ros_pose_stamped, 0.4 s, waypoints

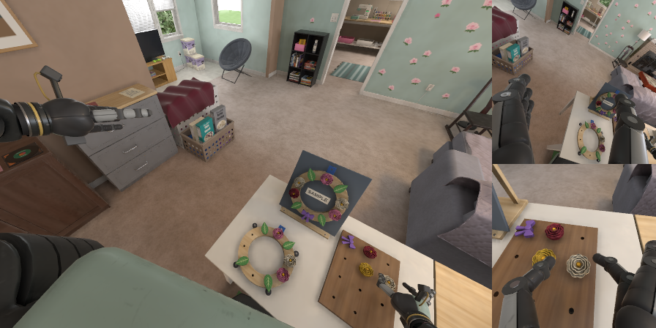R 422 -451 90, 79 -8 -61, -6 -100 6, 59, tips 0 -39 145, 23 102 130, 0 37 146, -23 102 130. L 396 446 617, 88 -21 -43, -6 -94 34, 126, tips 0 76 145, 23 -74 147, 0 -74 147, -23 -74 147. Base. Camera 126 27 861, 64 23 -73, 34 -94 0
right_pose: {position: {x: 0.4220, y: -0.4508, z: 0.0901}, orientation: {x: 0.897, y: -0.013, z: 0.441, w: 0.038}}
right_gripper: {position: 0.0587}
right_thumb: {thumb_x: 0.0000, thumb_y: -0.0389, thumb_z: 0.1447}
right_index: {index_x: 0.0230, index_y: 0.1019, index_z: 0.1297}
right_middle: {middle_x: 0.0000, middle_y: 0.0374, middle_z: 0.1463}
right_ring: {ring_x: -0.0230, ring_y: 0.1022, ring_z: 0.1295}
left_pose: {position: {x: 0.3956, y: 0.4462, z: 0.6169}, orientation: {x: 0.842, y: 0.063, z: 0.510, w: 0.164}}
left_gripper: {position: 0.1261}
left_thumb: {thumb_x: 0.0000, thumb_y: 0.0757, thumb_z: 0.1449}
left_index: {index_x: 0.0230, index_y: -0.0741, index_z: 0.1465}
left_middle: {middle_x: 0.0000, middle_y: -0.0741, middle_z: 0.1465}
left_ring: {ring_x: -0.0230, ring_y: -0.0741, ring_z: 0.1465}
base: {forward: 0.0000, left: 0.0000, turn_left: 0.000}

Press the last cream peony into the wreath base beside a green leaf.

right_pose: {position: {x: 0.4236, y: -0.4637, z: 0.0757}, orientation: {x: 0.896, y: -0.015, z: 0.443, w: 0.037}}
right_gripper: {position: 0.0591}
right_thumb: {thumb_x: 0.0000, thumb_y: -0.0392, thumb_z: 0.1447}
right_index: {index_x: 0.0230, index_y: 0.1014, index_z: 0.1301}
right_middle: {middle_x: 0.0000, middle_y: 0.0382, middle_z: 0.1462}
right_ring: {ring_x: -0.0230, ring_y: 0.1014, ring_z: 0.1303}
left_pose: {position: {x: 0.3955, y: 0.4463, z: 0.6169}, orientation: {x: 0.842, y: 0.063, z: 0.510, w: 0.164}}
base: {forward: 0.0002, left: 0.0001, turn_left: 0.000}
